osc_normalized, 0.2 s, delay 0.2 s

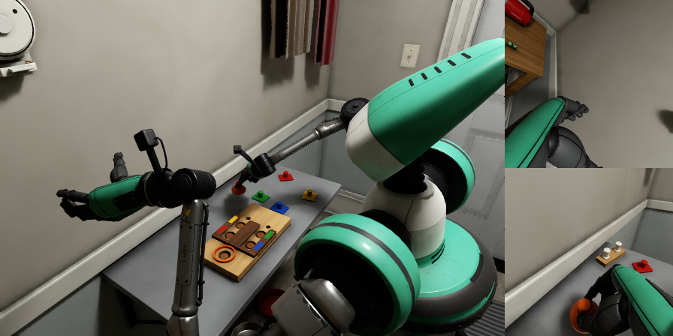R 654 -166 103, 52 24 -82, 42 -91 1, 10, tips 15 28 125, 15 62 126, 7 44 63, -10 43 56, -22 42 51. L 493 396 456, 99 -14 -4, -12 -93 35, 96, tips 15 12 123, 21 -106 124, 4 -106 125, -13 -107 122, -28 -104 102. Base. Camera -78 595 771, 57 -65 -50, -76 -65 -1

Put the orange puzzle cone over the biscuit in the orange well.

[-0.159, 0.234, 0.001, 0.004, -0.007, 0.093, 1.00, 0.000, 0.000, 0.000, 0.000, 0.000, 0.000, 0.000, 0.000, 0.000, 0.000, 0.000, 0.000, 0.000, 0.000, 0.000, 0.000, 0.000, 0.000, 0.000, 0.000, 0.000, -1.00, 0.000, 0.000, 0.000, 0.000, 0.000, 0.000, 0.000, 0.000, 0.000, 0.000, 0.000, 0.000, 0.000, 0.000, 0.000, 0.000, 0.000, 0.000]
